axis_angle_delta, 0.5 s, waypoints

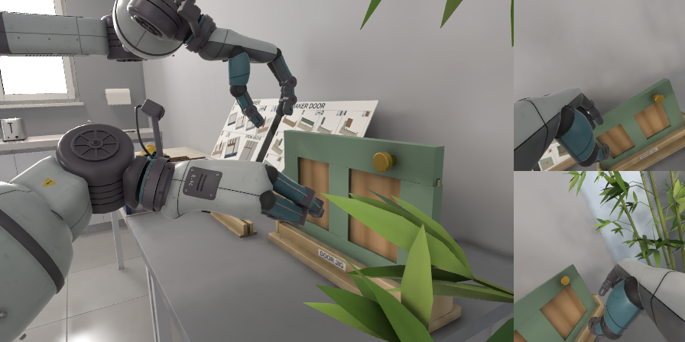R 597 -352 192, 85 19 -49, 29 -95 13, 30, tips 21 23 153, 22 93 154, 8 54 93. L 670 -176 318, 29 -4 -95, -96 0 -29, 40, tips 22 -28 153, 30 -88 154, 5 -88 154. Base. Camera 347 -731 342, 45 87 -21, 88 -47 -4

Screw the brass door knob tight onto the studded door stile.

right position: 0.2 0.0 0.1; gripper: 3.1; thumb: 0.0 0.0 0.0; index: -0.1 0.1 0.0; middle: 0.0 0.0 0.0
left position: 0.1 0.1 0.1; rotation: 0.53 0.83 0.20 0.6; gripper: 4.0; thumb: 0.0 0.0 0.0; index: 0.0 -0.1 0.1; middle: 0.0 0.0 0.1
base: 0.0 0.0 0.0
